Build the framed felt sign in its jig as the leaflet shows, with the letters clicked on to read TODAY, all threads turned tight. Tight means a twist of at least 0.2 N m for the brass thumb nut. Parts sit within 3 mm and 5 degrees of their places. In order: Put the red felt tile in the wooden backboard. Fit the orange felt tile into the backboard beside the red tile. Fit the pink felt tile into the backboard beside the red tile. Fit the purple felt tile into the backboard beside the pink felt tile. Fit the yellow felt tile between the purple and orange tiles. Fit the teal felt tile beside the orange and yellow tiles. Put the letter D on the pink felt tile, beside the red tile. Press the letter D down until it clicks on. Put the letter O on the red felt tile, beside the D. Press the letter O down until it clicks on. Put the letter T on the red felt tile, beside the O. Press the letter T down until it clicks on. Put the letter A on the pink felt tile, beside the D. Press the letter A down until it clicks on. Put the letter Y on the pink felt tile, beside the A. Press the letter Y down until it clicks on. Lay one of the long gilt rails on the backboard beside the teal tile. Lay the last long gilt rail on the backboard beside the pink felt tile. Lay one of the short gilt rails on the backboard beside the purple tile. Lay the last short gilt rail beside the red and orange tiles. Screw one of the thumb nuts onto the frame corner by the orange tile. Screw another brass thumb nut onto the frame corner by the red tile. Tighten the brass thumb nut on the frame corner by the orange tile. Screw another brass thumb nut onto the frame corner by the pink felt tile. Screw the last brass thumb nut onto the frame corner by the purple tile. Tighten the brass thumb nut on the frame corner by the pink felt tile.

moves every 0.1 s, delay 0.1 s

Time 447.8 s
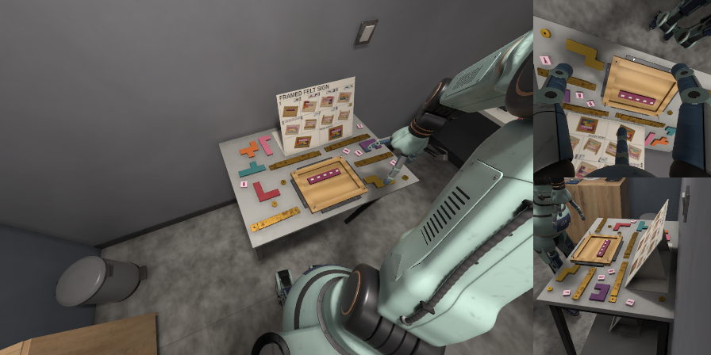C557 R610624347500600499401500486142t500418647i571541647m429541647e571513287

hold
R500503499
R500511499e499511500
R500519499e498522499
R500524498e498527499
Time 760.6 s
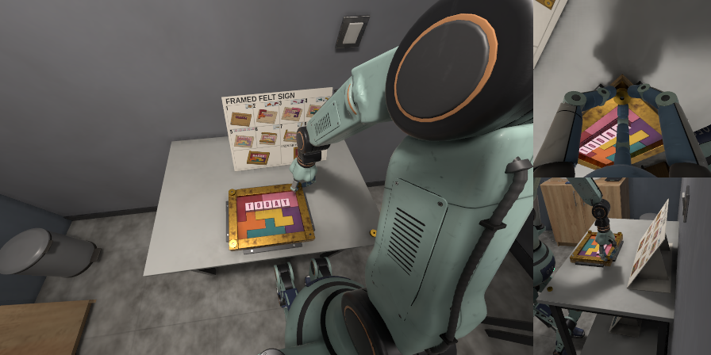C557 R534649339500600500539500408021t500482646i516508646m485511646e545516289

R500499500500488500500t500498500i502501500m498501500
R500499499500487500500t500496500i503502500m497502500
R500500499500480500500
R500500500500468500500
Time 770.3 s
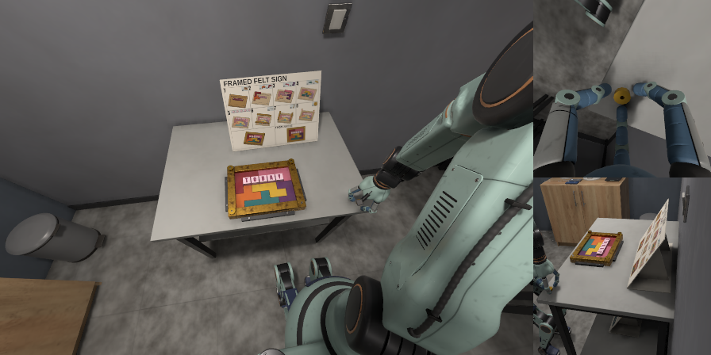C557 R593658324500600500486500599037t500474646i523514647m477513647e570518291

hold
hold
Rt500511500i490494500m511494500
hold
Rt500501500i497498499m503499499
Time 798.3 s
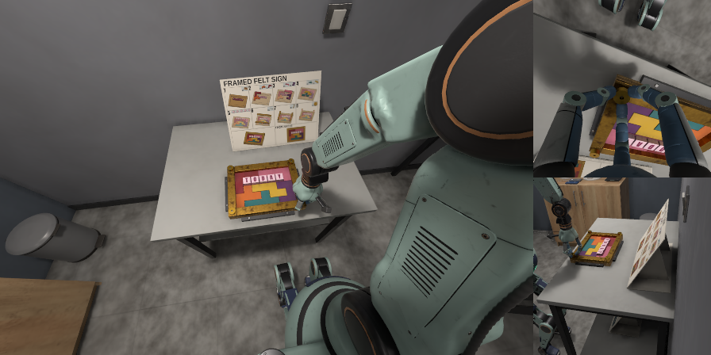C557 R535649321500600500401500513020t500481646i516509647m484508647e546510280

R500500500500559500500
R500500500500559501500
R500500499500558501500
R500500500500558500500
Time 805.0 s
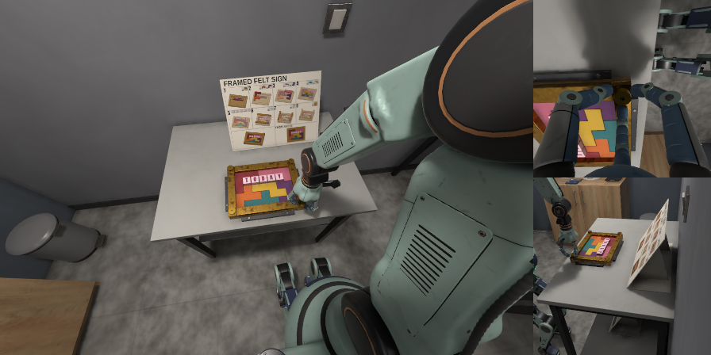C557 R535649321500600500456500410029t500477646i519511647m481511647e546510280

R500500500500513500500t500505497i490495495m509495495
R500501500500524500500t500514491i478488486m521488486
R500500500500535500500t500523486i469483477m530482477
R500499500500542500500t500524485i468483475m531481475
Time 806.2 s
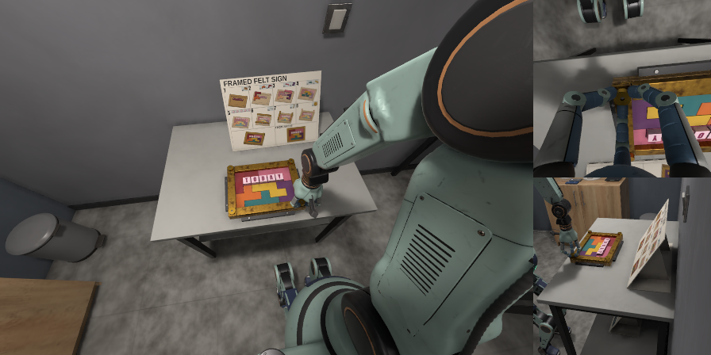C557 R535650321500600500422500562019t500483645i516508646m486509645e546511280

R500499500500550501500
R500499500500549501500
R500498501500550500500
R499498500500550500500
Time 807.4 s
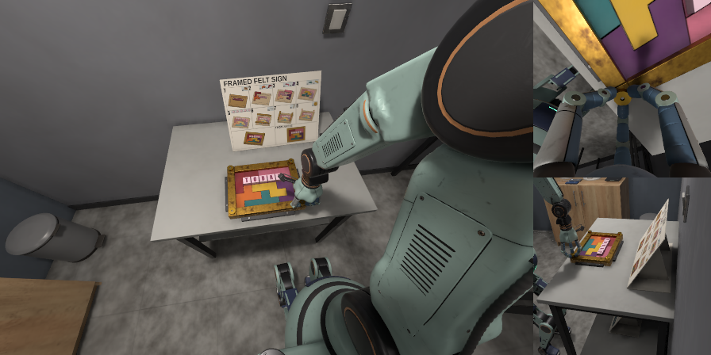C557 R535650321500600500582500558019t500483645i516507646m486510645e546511280

R500498501500517500500i466487475m527478476
R500498501500513500500
R500499501500508500500
R500499500500507500500
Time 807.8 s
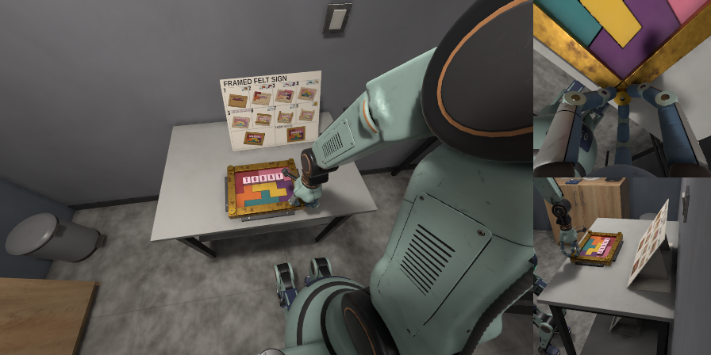C557 R535650321500600500593500537019t500483645i517506646m487511645e546511281

R500499501500507500500i465489475m526477477
R500498501500506500500
R500498501500506500500
R500499500501506500500i464489475m526476477
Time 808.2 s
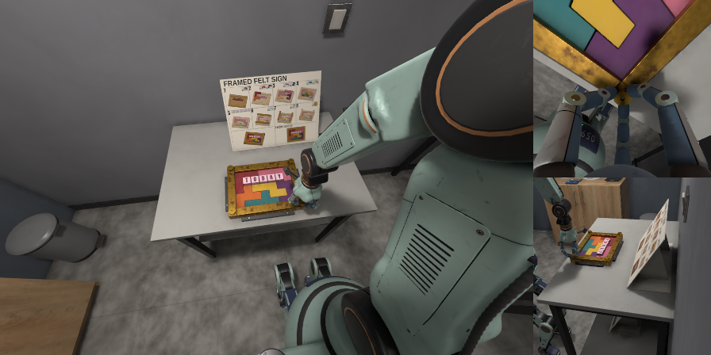C557 R535650321500600499596500528019t500483645i517507646m487511645e546511281

R500499500501507500500
R500499501500507501500
R500499501500507501500t501523486i464490475m525475477
R500498501500506500500
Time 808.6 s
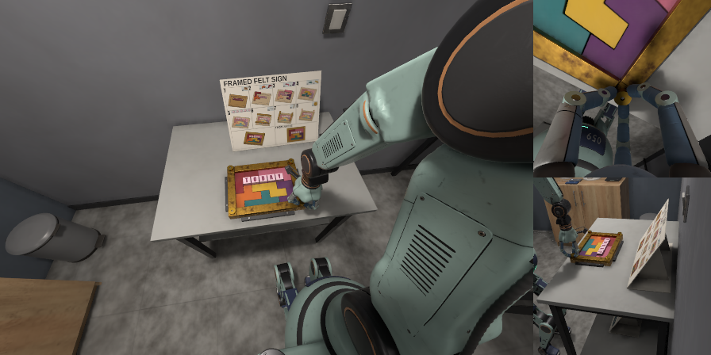C557 R535650321500600500598500520019t500483645i517507646m487511645e546511280

R500498501500507500500
R500500500500499500500
hold
Rt501523486i463491475m525475477
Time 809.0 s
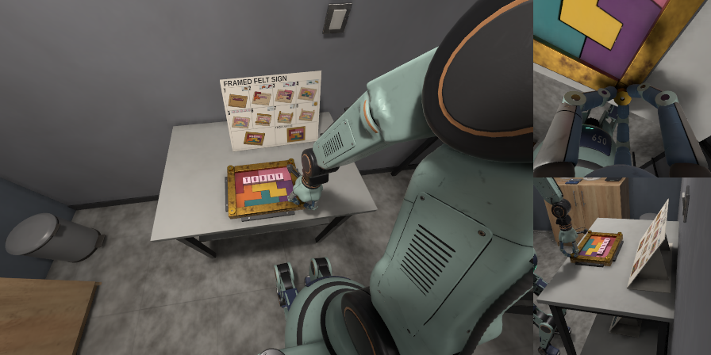C557 R535650321500600500599500515019t500483645i516507646m486510645e546511281

hold
hold
Rt501518490i473488482m522484484
Rt500506498i489497496m507493496
Rt500499500i501501500m499500500
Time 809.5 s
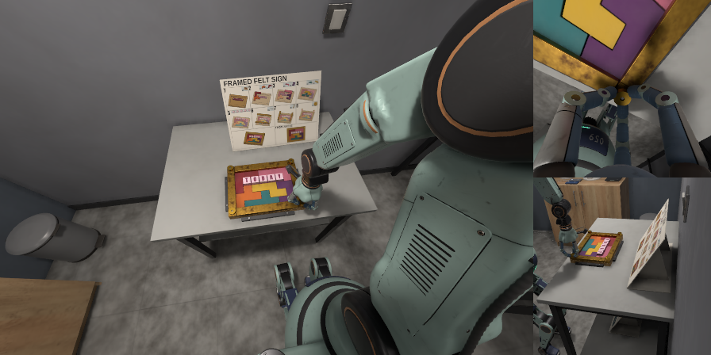C557 R535650321500600500599500517019t500483645i516507646m486510645e546511281

Rt500497500i502502500m497501500
Rt500496500i503503500m496501500
hold
Rt500499500
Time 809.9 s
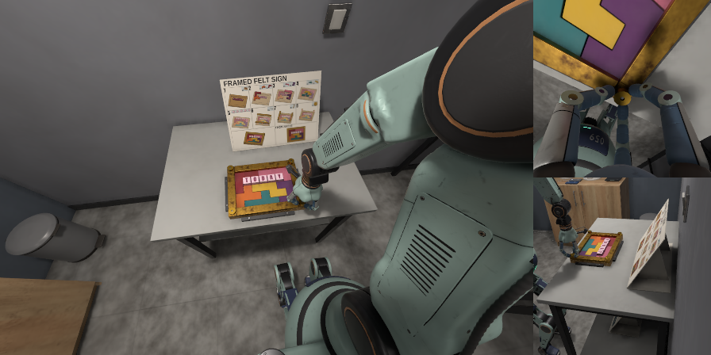C557 R535650321500600500599500517027t500479646i519510646m482511646e546511280

Rt500499500i502502500m497501500
R500499500t500498500
R500492500t500497501m498501501
R500484502500497500500m498501501
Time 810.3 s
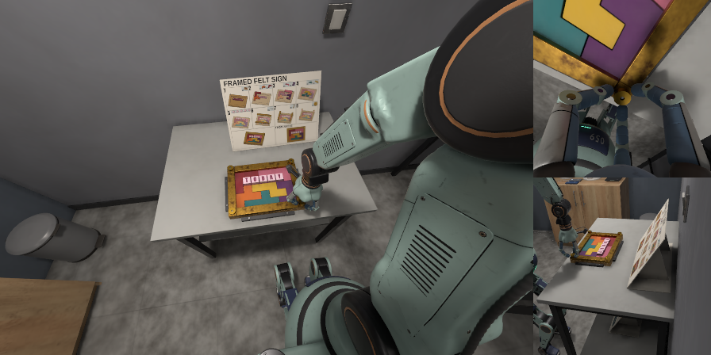C557 R535648321500600500599500516032t500476646i521512646m479512646e547510279

R499480508500486500500
R498481515500475500500i501501500
R497485524500462500500
R496490530500453500500
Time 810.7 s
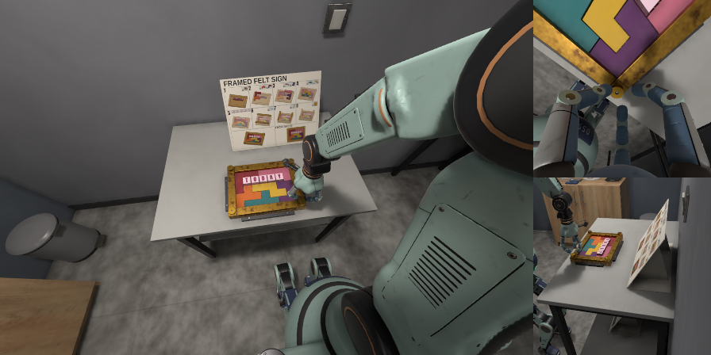C557 R534640327500600500586500551034t500475646i522513646m478513647e547508276

R495493534500449499500
R495496536500448499500
R495499535500448500500
R496500536501447500500
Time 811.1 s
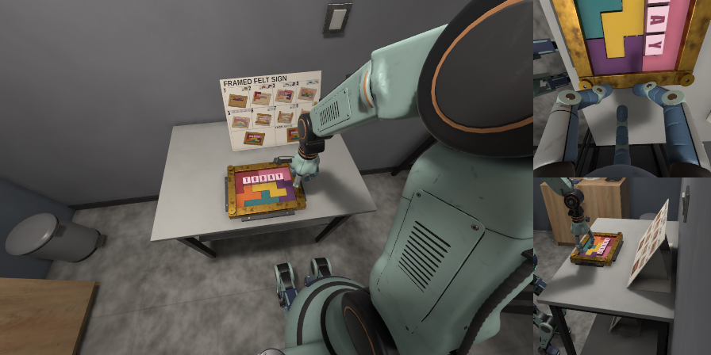C557 R533638341500600499534501594035t500475646i522513646m478513647e546511282

R496500536501447500500
R495501535501447500500
R495503534501447500500
R496504532501448500500
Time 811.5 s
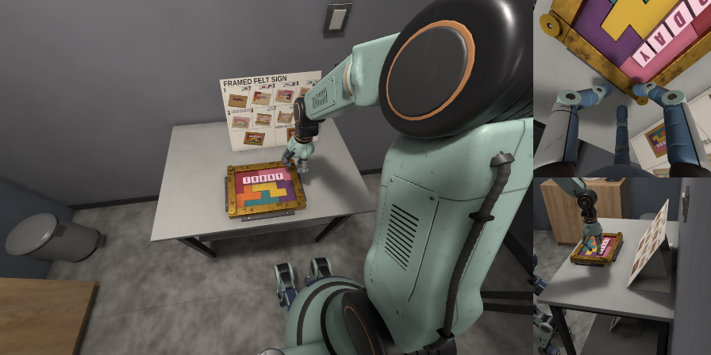C557 R531639357500600500455500590035t500475646i522513646m478513647e545517292

R497506527501454500500
R497508522501459499500
R498510513501474499500
R499511507501487500500
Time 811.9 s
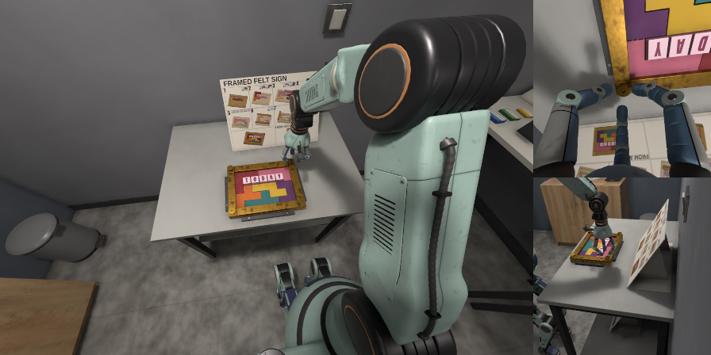C557 R529642367500600500410500544035t500475646i522513646m478513647e543524300

R500507503500495500500
hold
hold
hold
hold
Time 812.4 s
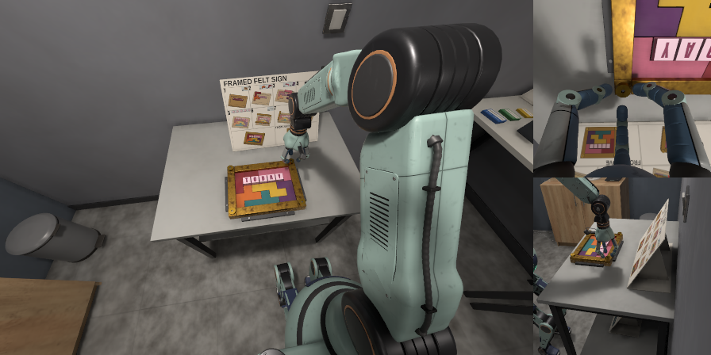C557 R529644369500600499407500537035t500475646i522513646m478513647e543526303

R499504500501500500500
R498508500
R499510500
R500510500
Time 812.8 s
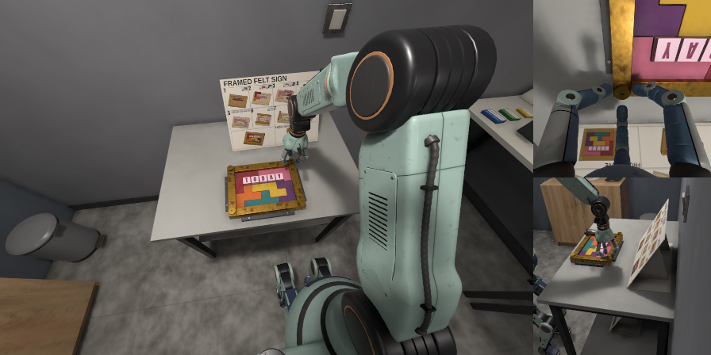C557 R529647369500600500407500537035t500475646i522513646m478513647e542527304

R500508500
R500505500
hold
hold
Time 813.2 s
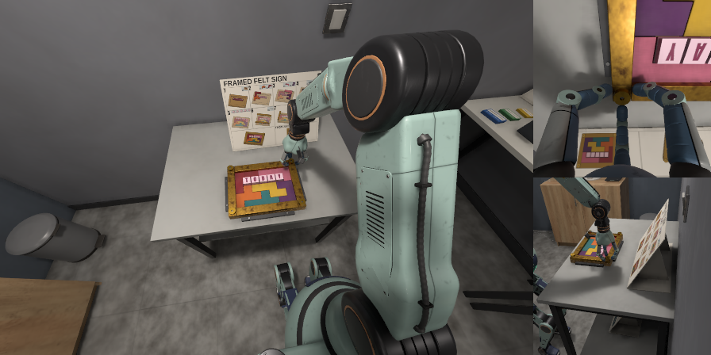C557 R529649369500600500407500537035t500475646i522513646m478513647e542528305

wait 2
R500500500500504500500t500506500i496497500m505497500
R500500500500509500500t500512500i490494500m511494500
R500500500500512501500t500512500m511494500
R500500500500514501500t500502500i494497500m502498500
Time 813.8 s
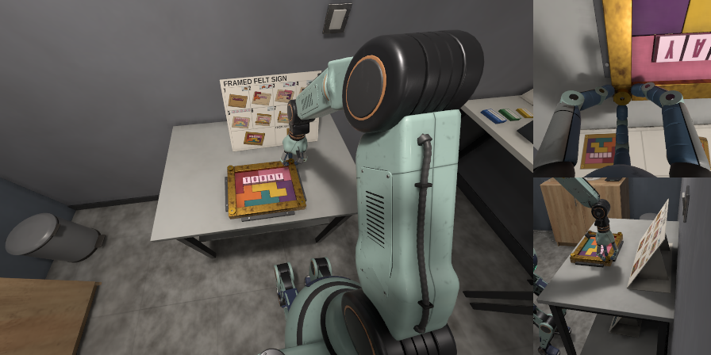C557 R529649369500600500410500543025t500481647i519511647m482510647e542528305

R499501500500523500500t500510494i489494493m513491491
R499501500499534500500t500520488i476487483m525484481
R500500500499540500500t500519489i478489485m523485483
R500500500500543500500t500520488i476488484m524484482
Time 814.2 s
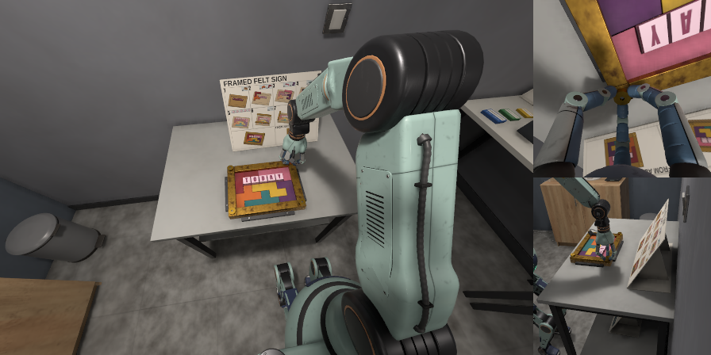C557 R529649369500600500431500572020t500483647i516508646m485510647e542528305

R500499500500544501500t500519489i477489485m522484484
R500499500500544501500
R500499500500544500500t500519490m522483484
R500499500500544500500
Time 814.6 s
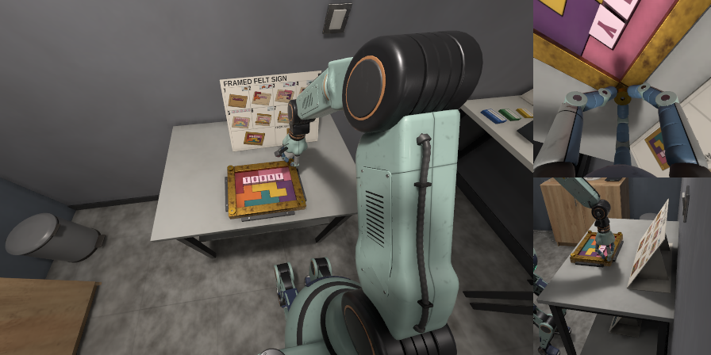C557 R529650369500600500489500599019t500483646i516508646m486510646e542529305

R500499500500544501500
R500499500500544501500
R500499500500544500500
R500499500500543500500
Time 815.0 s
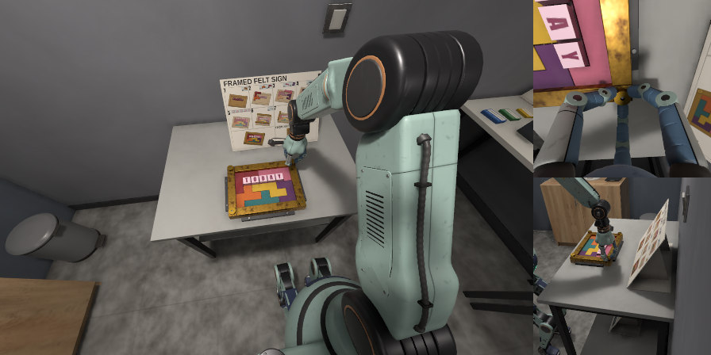C557 R529650369500600500553500585019t500483646i516508646m485510646e542528305

R500499500500533500500
R500499500500523500500
R500499500500519501500i476490485m521482484
R500499500500518501500
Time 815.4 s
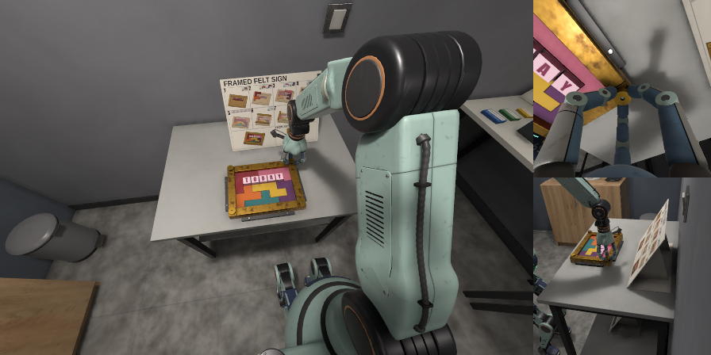C557 R529650369500600500588500548019t500483646i516508646m485510646e542529305

R500499500500518500500
R500499499500518500500
R500499499500518500500t500522487i474488482m525481481
R500499500500518500500t500524485i471486479m528480478
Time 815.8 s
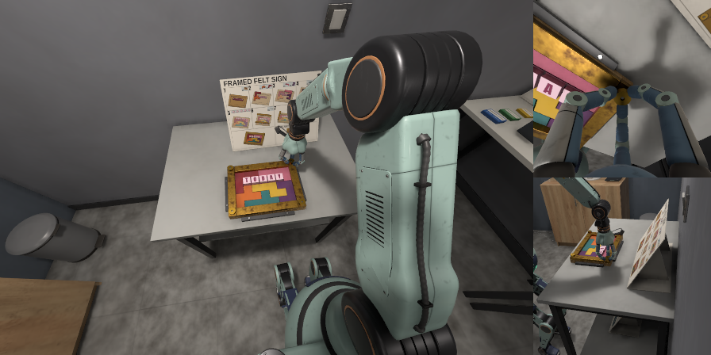C557 R529650369500600500597500522019t500483646i516508646m485509646e542528305

R500499500500518500500t500527483i468484476m530478474
R500499500500518500500
R500499500500518500500
R500499500500519500500m530478475
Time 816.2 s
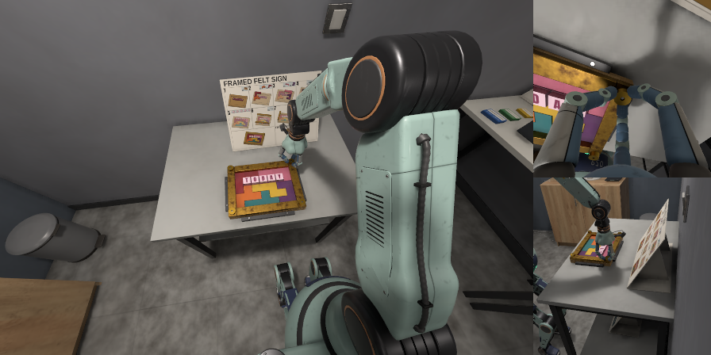C557 R529650369500600500600500492019t500483646i516508646m485509646e542529305

R500499500500519500500
R500499500500518501500
R500499500500518501500
R501498500500518500500i467487476m529476475
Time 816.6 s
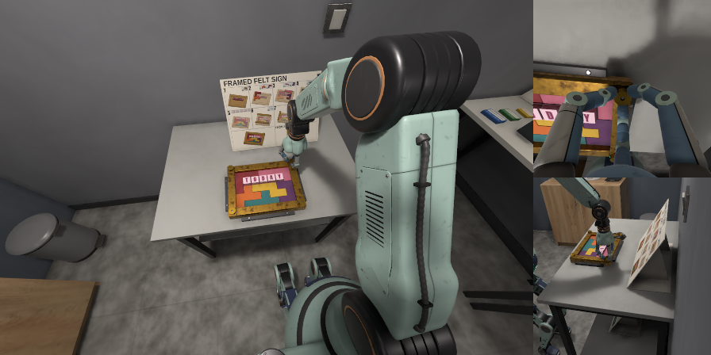C557 R529650369500600500595500468019t500483646i516507646m486510646e542529305

R500499500500513500500
R500499500500508500500
R500498500500507500500m528475475
R500499500500507500500
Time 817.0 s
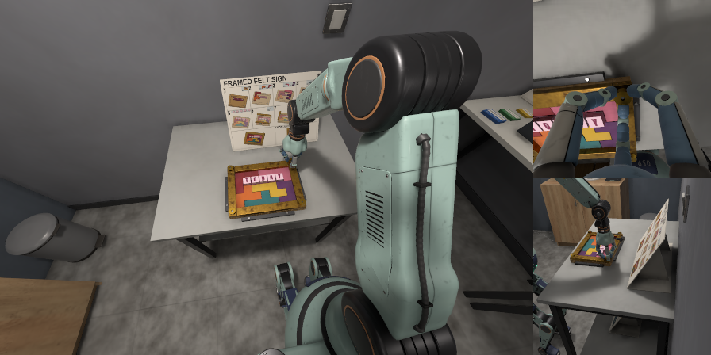C557 R529650369500600500587500450019t500483646i517507646m486510646e542529305

R500499500500507500500
R501499500500507500500
R500499500500507500500i466489476m527473475
R500499499500507500500
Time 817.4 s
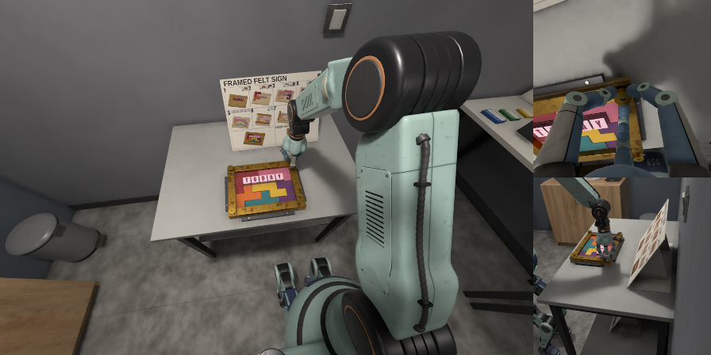C557 R529650369500600500582500442019t500483646i517506645m486511646e542529305

R500499499500506500500
R500498500500506500500i466491477m526471474
R500499500500507500500
R500499500500508500500
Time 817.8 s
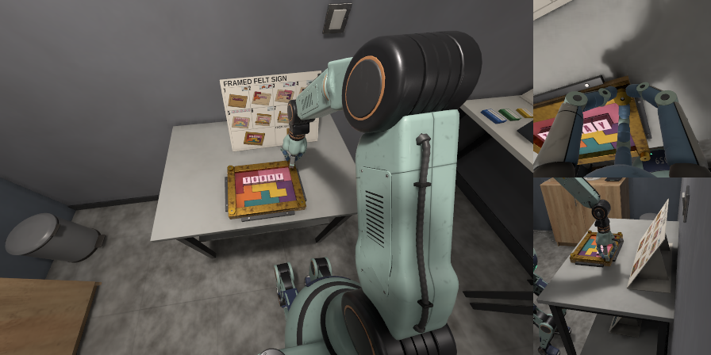C557 R529650369500600500576500435019t500483646i516506645m487512646e542529305

R500498500500512500500t501526484i465493477m526470474
R500499499500516500500
R500499499501519500500i464493476m530477474
R500498499500518500500
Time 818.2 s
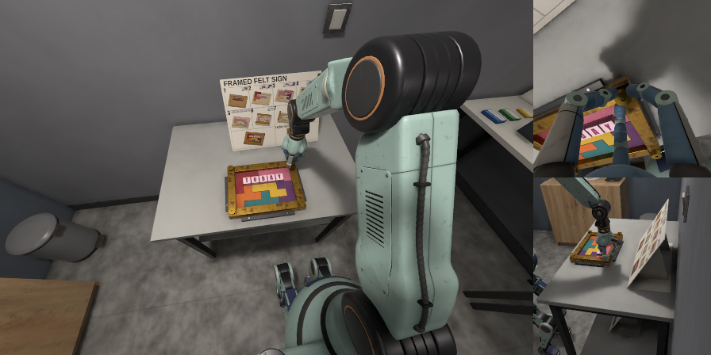C557 R529650369500600500564500424018t500484645i517506645m483506646e542529305

R501500496499513500500t500520487i470483477m525502486
R499500493499509500500t500519488i474483478m525502486
R497500491499507500500
R497501492499506500500t500516490i477491482
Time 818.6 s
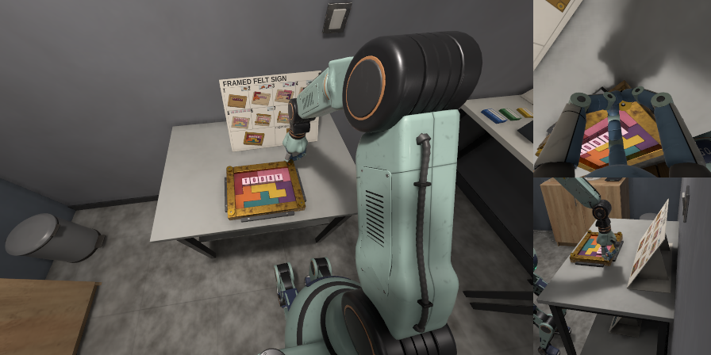C557 R529649370500600501546501411003t500494641i508499641m491490638e542528305

R498502493498506500500t500516490
R498502493498505500500i476493482m526500485
R498503493499503500500t500489505i502508505m499516508
Rt500499501i494504499m507511502
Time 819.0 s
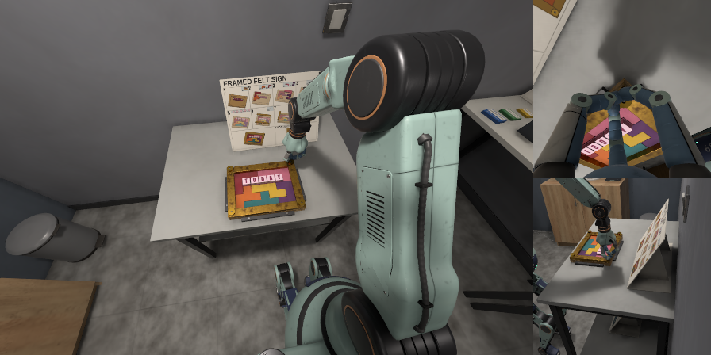C557 R529649370500600501538501408003t500494641i509498641m491491639e542528304

Rt500491505i501508505m500515507
Rt500502500i492504498m509510500
R500500500500500500500t500510495i481498491m519504493
Rt500517490i473494483m527500485
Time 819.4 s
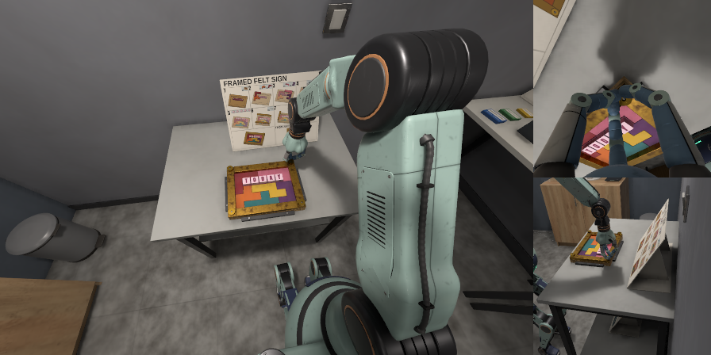C557 R529648370499600502537502407007t500491644i511497643m489491641e542528304

Rt500516490i474493482
Ri474492482
Rm526498485
R500500500500500500500
Ri475492482
Rm525499485
Ri476492482
R500500500500500500500t500512491i477492482m524499485
Ri477493483m523499485
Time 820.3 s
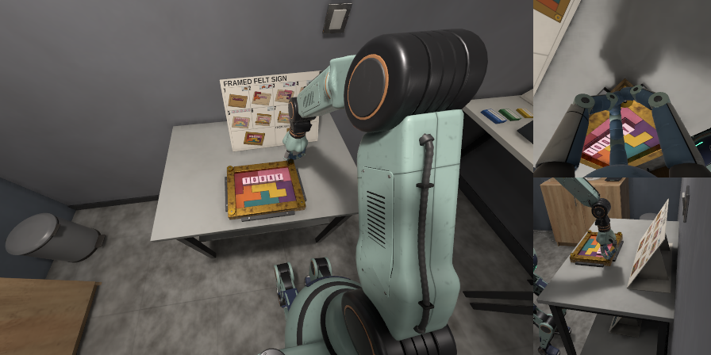C557 R529648371499600503536503407001t500496642i508500643m491493641e543528305

Rt500511491i478493483m523500485
Rm522500486
Ri479493483m520498486
R499501495499499500500t500504495i485497489m515501491
R499503492497498500500t500490501i501506499m500510501
R499503492t500478505i515514505m484518507
Rt500477505i519517507m481521508
